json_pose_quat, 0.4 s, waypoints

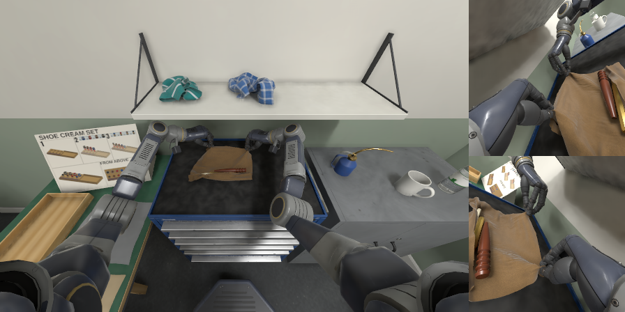R 680 -68 1022, 17 32 -93, 52 77 37, 0, tips 14 40 125, 21 53 126, 3 47 125, -12 47 122, -27 49 109. L 672 117 1050, 24 -38 -90, -40 80 -44, 0, tips 13 -42 125, 20 -53 126, 4 -47 124, -12 -47 122, -28 -49 110. Base. Head 0 46. Camera 116 1 1549, 70 0 -72, 0 -100 0
{"right": {"position": [0.680, -0.068, 1.022], "rotation": [0.037, 0.283, 0.941, 0.183], "gripper": 0.000, "thumb": [0.014, 0.040, 0.125], "index": [0.021, 0.053, 0.126], "middle": [0.003, 0.047, 0.125], "ring": [-0.012, 0.047, 0.122], "little": [-0.027, 0.049, 0.109]}, "left": {"position": [0.672, 0.117, 1.050], "rotation": [0.074, -0.227, 0.947, -0.216], "gripper": 0.000, "thumb": [0.013, -0.042, 0.125], "index": [0.020, -0.053, 0.126], "middle": [0.004, -0.047, 0.124], "ring": [-0.012, -0.047, 0.122], "little": [-0.028, -0.049, 0.110]}, "base": [0.000, 0.000, 0.000], "head": [0.002, 0.798]}

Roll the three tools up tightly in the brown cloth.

{"right": {"position": [0.690, -0.068, 1.002], "rotation": [0.030, 0.284, 0.945, 0.161], "thumb": [0.017, 0.060, 0.117], "index": [0.020, 0.038, 0.120], "middle": [0.004, 0.043, 0.123], "little": [-0.028, 0.050, 0.109]}, "left": {"position": [0.692, 0.117, 1.020], "rotation": [0.067, -0.235, 0.955, -0.169], "thumb": [0.016, -0.063, 0.117], "index": [0.019, -0.038, 0.121], "middle": [0.004, -0.044, 0.123], "little": [-0.028, -0.049, 0.109]}, "base": [-0.001, 0.000, 0.000], "head": [0.014, 0.787]}
